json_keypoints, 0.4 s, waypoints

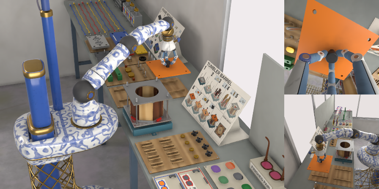R 624 311 191, 5 2 -100, -11 -99 -3, 26, tips 0 -20 146, 18 11 146, -19 11 146. Base. Camera -224 -1748 1349, 27 80 -53, 95 -32 0
{"arm": {"points": [617.9, 308.8, 310.9, 626.8, 334.5, 191.8, 621.7, 288.4, 190.5], "thumb": [0.0, -20.4, 146.2], "index": [18.4, 10.6, 146.3], "middle": [-18.9, 11.0, 146.3]}, "base": [0.0, 0.0, 0.000]}

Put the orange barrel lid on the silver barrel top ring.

{"arm": {"points": [573.6, 254.3, 377.7, 581.3, 272.4, 258.3, 577.8, 241.2, 257.5], "thumb": [0.0, 2.2, 134.2], "index": [-8.6, -5.0, 128.3], "middle": [8.1, -4.9, 128.3]}, "base": [0.0, 0.1, 0.000]}
